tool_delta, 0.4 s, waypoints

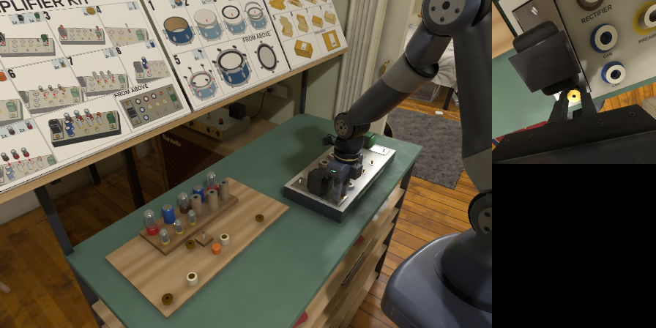R 262 573 727, 0 100 -1, 73 1 68, 24. Base. Camera 647, -1 54 84, 100 2 0

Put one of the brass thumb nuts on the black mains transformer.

R500501500500500476510 B500500500
